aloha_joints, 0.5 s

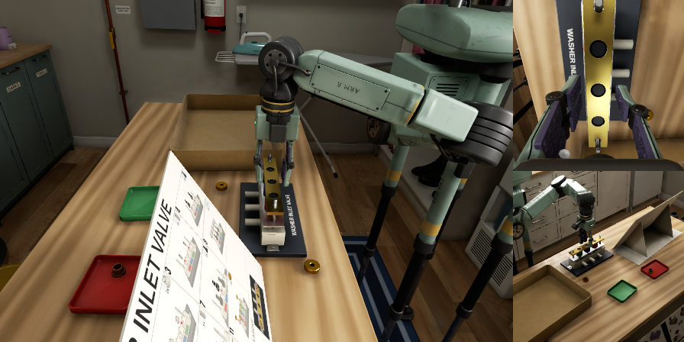R joints -93 109 69 110 64 102 67, 574 231 1003, 0 0 -100, 100 0 0, 44. Torso joints 610. Base. Camera 638 844 1383, -4 -85 -52, -100 2 4
[-1.628, 1.907, 1.203, 1.916, 1.125, 1.779, 1.170, 0.36, 0.610, 0.000, 0.000, 0.000]

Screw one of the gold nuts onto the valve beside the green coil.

[-1.425, 1.969, 1.247, 1.814, 1.100, 1.764, 1.068, 0.33, 0.609, 0.000, 0.000, 0.000]
